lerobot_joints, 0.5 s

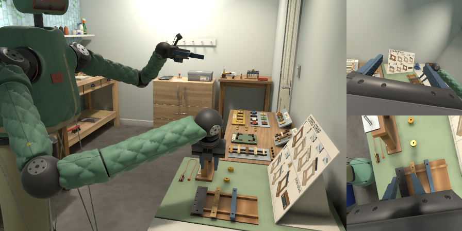R joints 53 39 -46 89 -99 91 -52, 860 -223 130, 0 42 -91, 100 0 0, 36. L joints 42 63 -28 135 38 -42 -128, 719 243 477, 87 -49 -7, -47 -87 16, 110. Torso joints 761. Base. Camera 961 -1217 597, -22 94 -27, 97 23 1
{"right_j1.pos": 52.8, "right_j2.pos": 39.1, "right_j3.pos": -45.9, "right_j4.pos": 89.2, "right_j5.pos": -99.2, "right_j6.pos": 90.6, "right_j7.pos": -52.4, "right_grip.pos": 33, "left_j1.pos": 42.3, "left_j2.pos": 62.6, "left_j3.pos": -28.0, "left_j4.pos": 134.8, "left_j5.pos": 37.8, "left_j6.pos": -42.4, "left_j7.pos": -128.1, "left_grip.pos": 100, "t1.pos": 761.2, "forward.pos": 0.0, "left.pos": 0.0, "turn_left.pos": 0.0}

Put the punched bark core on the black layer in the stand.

{"right_j1.pos": 52.0, "right_j2.pos": 40.2, "right_j3.pos": -45.4, "right_j4.pos": 81.0, "right_j5.pos": -99.6, "right_j6.pos": 89.4, "right_j7.pos": -61.5, "right_grip.pos": 33, "left_j1.pos": 42.3, "left_j2.pos": 62.6, "left_j3.pos": -27.9, "left_j4.pos": 134.8, "left_j5.pos": 37.8, "left_j6.pos": -42.4, "left_j7.pos": -128.1, "left_grip.pos": 100, "t1.pos": 761.0, "forward.pos": -0.1, "left.pos": 0.1, "turn_left.pos": 0.0}
